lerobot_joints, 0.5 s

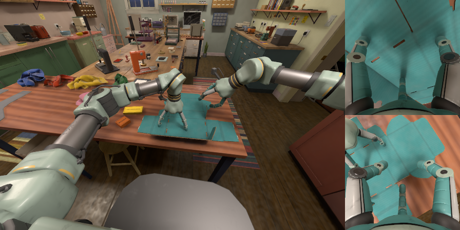R joints 104 36 -103 86 -83 57 -93, 630 -93 120, 30 55 -78, 57 -76 -31, 72, tips 0 -44 147, 38 22 147, -39 23 147. L joints 84 19 -80 85 -138 121 21, 542 67 15, 0 0 -100, 100 -5 0, 142, tips 0 82 147, 71 -41 147, -71 -41 147. Torso joints 286. Base. Camera 107 12 467, 72 11 -68, 14 -99 0
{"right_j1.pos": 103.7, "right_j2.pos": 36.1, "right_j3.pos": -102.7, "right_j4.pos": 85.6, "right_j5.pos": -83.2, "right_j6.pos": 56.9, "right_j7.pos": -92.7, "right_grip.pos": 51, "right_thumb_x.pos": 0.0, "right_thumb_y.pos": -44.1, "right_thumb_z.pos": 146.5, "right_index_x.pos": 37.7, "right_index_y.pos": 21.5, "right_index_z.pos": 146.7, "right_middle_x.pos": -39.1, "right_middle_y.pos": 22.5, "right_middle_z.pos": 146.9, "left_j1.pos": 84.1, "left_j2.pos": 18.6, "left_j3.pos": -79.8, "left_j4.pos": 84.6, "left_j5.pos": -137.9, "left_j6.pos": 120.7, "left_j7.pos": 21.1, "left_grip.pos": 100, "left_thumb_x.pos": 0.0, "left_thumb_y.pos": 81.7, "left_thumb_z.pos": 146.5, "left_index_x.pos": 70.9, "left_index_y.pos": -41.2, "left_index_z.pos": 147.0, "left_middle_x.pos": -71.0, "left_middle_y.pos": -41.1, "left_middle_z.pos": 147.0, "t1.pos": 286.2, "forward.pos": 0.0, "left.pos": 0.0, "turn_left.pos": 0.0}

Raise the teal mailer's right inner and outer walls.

{"right_j1.pos": 96.1, "right_j2.pos": 56.5, "right_j3.pos": -96.5, "right_j4.pos": 91.9, "right_j5.pos": -70.2, "right_j6.pos": 60.9, "right_j7.pos": -123.7, "right_grip.pos": 51, "right_thumb_x.pos": 0.0, "right_thumb_y.pos": -43.4, "right_thumb_z.pos": 145.8, "right_index_x.pos": 38.0, "right_index_y.pos": 21.6, "right_index_z.pos": 146.7, "right_middle_x.pos": -38.4, "right_middle_y.pos": 21.8, "right_middle_z.pos": 147.0, "left_j1.pos": 83.6, "left_j2.pos": 18.6, "left_j3.pos": -80.0, "left_j4.pos": 84.8, "left_j5.pos": -138.0, "left_j6.pos": 120.3, "left_j7.pos": 21.0, "left_grip.pos": 94, "left_thumb_x.pos": 0.0, "left_thumb_y.pos": 78.6, "left_thumb_z.pos": 148.2, "left_index_x.pos": 66.9, "left_index_y.pos": -37.0, "left_index_z.pos": 148.0, "left_middle_x.pos": -67.9, "left_middle_y.pos": -41.9, "left_middle_z.pos": 148.0, "t1.pos": 284.0, "forward.pos": 0.0, "left.pos": 0.0, "turn_left.pos": 0.0}
